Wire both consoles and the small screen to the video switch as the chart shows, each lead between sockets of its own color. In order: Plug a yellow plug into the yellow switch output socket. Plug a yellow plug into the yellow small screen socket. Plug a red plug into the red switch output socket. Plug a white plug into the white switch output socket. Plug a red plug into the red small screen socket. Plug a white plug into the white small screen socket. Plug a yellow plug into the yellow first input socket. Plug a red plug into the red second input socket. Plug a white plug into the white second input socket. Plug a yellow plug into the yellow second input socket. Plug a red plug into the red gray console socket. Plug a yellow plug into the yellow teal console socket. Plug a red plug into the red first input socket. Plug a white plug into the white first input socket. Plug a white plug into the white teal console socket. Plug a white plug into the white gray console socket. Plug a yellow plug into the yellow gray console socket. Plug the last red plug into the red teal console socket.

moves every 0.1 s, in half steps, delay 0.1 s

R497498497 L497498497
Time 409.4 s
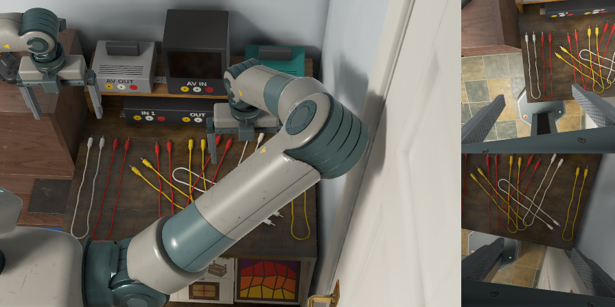C556 R499806452500600500600500503128e526692386 L399797476500600500600500503128e315730461

R496496498
R491488502503500500500
R484472509507502502500
R472452516512504505500
R460430521517506507500
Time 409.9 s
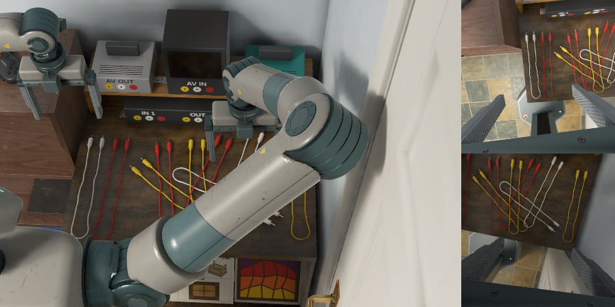C556 R497803454499600503600501502128e526691384 L399797477500600500600500503128e315730461

R449408523521506509500e499490456
R436388524525508510500e500490445
R428370520529508512500e502492435
R418354513532508515500
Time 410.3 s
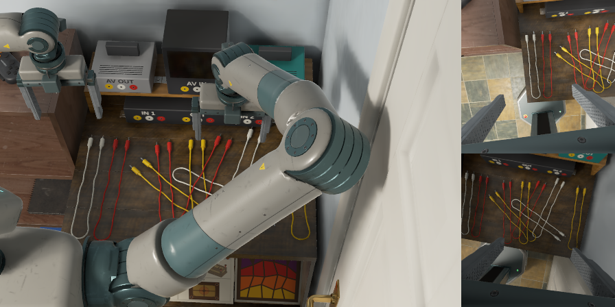C556 R490789458495599514600506498128e526689378 L399797476500600500600500503128e315730461

R413340501534506518500
R410332485535506520500
R407328469535506520500
R407330451535504520500e501510406
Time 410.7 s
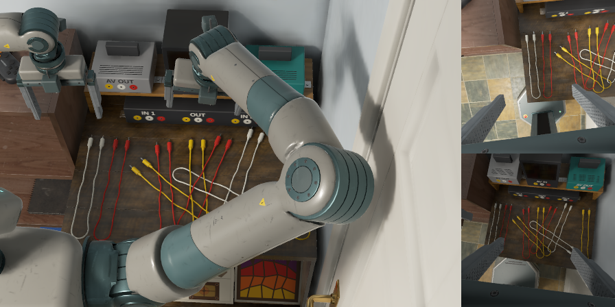C556 R474759458486592536598517496128e525688359 L399797476500600500600500503128e315730461

R408338437533502519500
R412350423531500518500
R418364415529498518500
R426378408527498516500e503528421
